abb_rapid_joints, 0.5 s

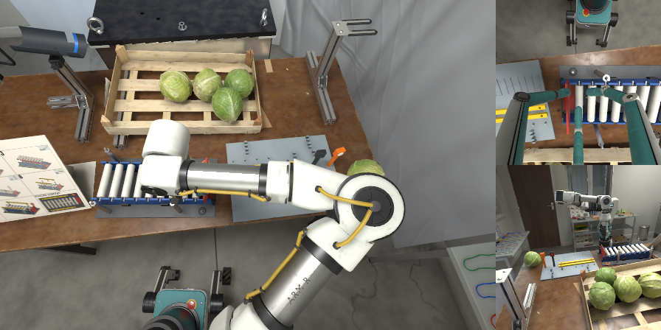R joints 122 45 -103 134 106 -81 23, 457 -103 165, 0 3 -100, 47 88 3, 34, tips 0 -24 199, 20 12 200, -20 12 200. Torso joints 253. Base. Camera 227 -263 868, 41 -2 -91, 3 -100 3
MoveAbsJ [122.1,45.0,-102.7,133.6,106.1,-80.5,23.2], vmax, fine, tool0;
g_MoveTo 34.4;
Set_thumb [0.0,-23.7,199.2];
Set_index [20.5,11.8,199.6];
Set_middle [-20.4,11.8,199.6];
Set_torso [253.2];
Set_base [0.0,0.0,0.0];

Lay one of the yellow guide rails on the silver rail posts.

MoveAbsJ [123.1,56.5,-106.7,125.0,104.1,-85.8,24.2], vmax, fine, tool0;
Set_thumb [0.0,-22.8,199.4];
Set_index [20.1,11.7,199.7];
Set_middle [-20.1,11.4,199.7];
